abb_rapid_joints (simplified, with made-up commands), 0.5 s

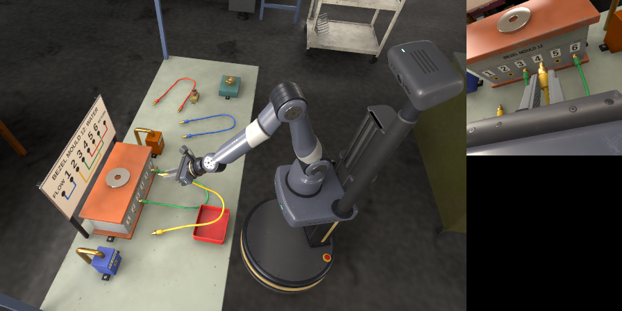R joints -3 32 100 -113 19 -54, 635 -33 1009, 80 -25 -55, -30 -95 0, 15. Torso joints 503. Base. Camera 523 639 1975, -13 -60 -79, -99 16 4
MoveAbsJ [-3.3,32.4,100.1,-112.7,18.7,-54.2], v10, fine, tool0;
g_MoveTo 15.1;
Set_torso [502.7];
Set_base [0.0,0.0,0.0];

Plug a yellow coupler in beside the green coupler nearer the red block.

MoveAbsJ [2.3,48.2,94.9,-145.2,22.5,-24.0], v300, fine, tool0;
g_MoveTo 0.2;
Set_base [-0.1,0.0,0.0];
